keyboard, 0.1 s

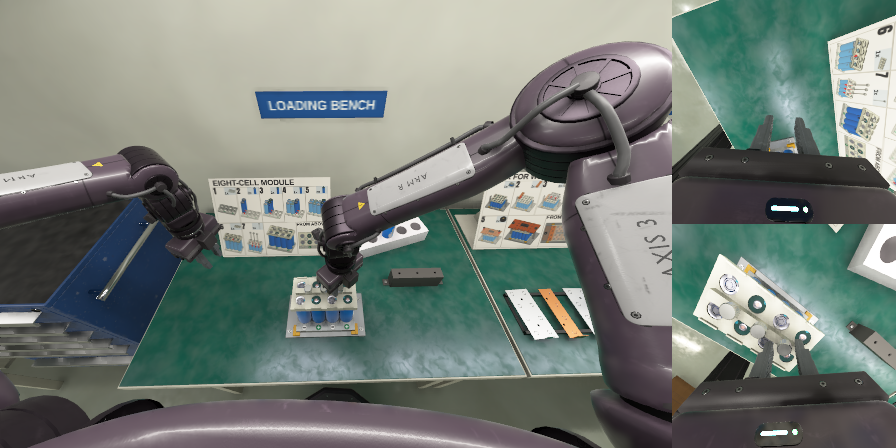R 11 562 270, 0 100 0, 73 0 69, 30. L -334 517 330, 0 100 0, 32 0 95, 31. Base. Camera 742, 0 75 66, 100 0 0

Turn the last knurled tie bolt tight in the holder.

R> r1 q12
